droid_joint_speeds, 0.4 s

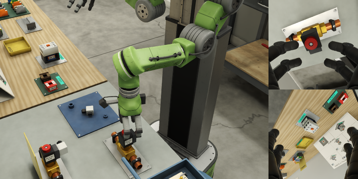R joints 90 -42 37 134 150 148 22, 196 -421 272, 46 -22 -86, 84 43 34, 126, tips 18 -74 147, 18 74 147, -18 74 147, -18 -74 147. L joints -5 -4 35 74 131 133 -170, 490 163 115, 0 0 -100, -60 -80 0, 51, tips 19 34 134, 18 -33 133, -18 -30 132, -18 29 132. Torso joints 810. Base. Camera 1005 664 830, -58 -54 -61, -68 73 0

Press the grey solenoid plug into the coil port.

[-0.01, 0.00, 0.00, 0.00, 0.00, 0.00, 0.01, 0.00, 0.000, 0.000, 0.000, 0.000, 0.000, 0.000, 0.000, 0.000, 0.000, 0.000, 0.000, 0.000, -0.48, 0.10, -0.25, 0.16, 0.00, 0.01, 1.54, 0.58, 0.000, 0.000, 0.000, 0.000, 0.000, 0.000, 0.000, 0.000, 0.000, 0.000, 0.000, 0.000, 0.000, 0.000, 0.000, 0.000]
